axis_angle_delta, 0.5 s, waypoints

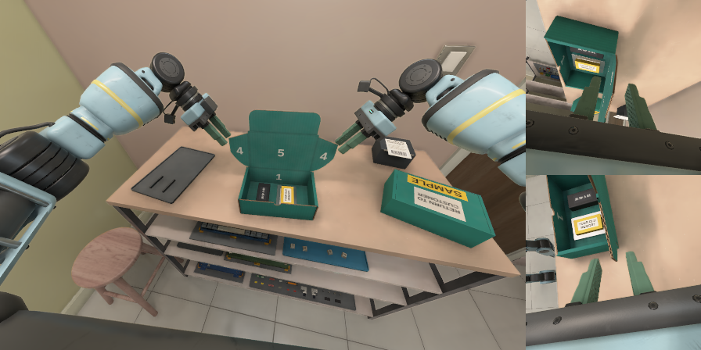R 637 -179 185, -2 57 -82, 100 -1 -3, 34. L 640 173 187, -1 -57 -82, 100 -1 0, 34. Base. Head 6 44. Camera 189 8 480, 71 7 -70, 10 -99 0

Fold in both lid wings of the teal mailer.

right position: 0.1 1.3 -1.9; rotation: -0.02 -0.99 -0.11 0.2; gripper: 0.0
left position: -0.1 -1.4 -1.9; rotation: 0.04 0.08 1.00 0.5; gripper: 0.0
base: 0.0 0.0 0.0
head: 0.0 -0.1
